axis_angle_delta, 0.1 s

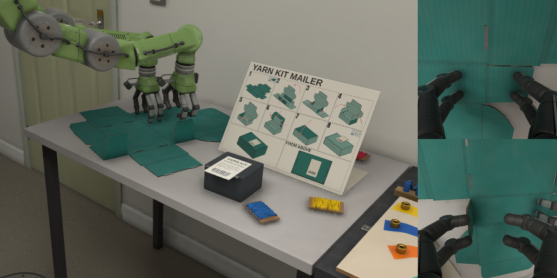R 631 -85 94, 0 17 -99, 0 99 17, 46, tips 18 -31 131, 18 31 131, -18 31 131, -18 -32 131. L 635 129 17, 1 0 -100, -1 100 0, 80, tips 19 48 147, 18 -48 146, -18 -48 146, -18 48 146. Base. Camera -149 -1330 642, 54 74 -40, 82 -57 5

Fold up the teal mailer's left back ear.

right position: 0.2 -0.2 -0.1; rotation: -0.97 0.23 0.00 1.1; gripper: 5.3; thumb: 0.0 -0.4 0.5; index: 0.0 0.6 0.7; middle: 0.0 0.6 0.7; ring: 0.0 -0.6 0.7
left position: -0.4 0.0 -1.1; rotation: 0.37 0.88 -0.29 0.5; gripper: 7.4; thumb: 0.0 -0.5 -0.2; index: 0.0 0.5 -0.2; middle: 0.0 0.6 -0.3; ring: 0.0 -0.7 -0.2
base: 0.0 0.0 0.0
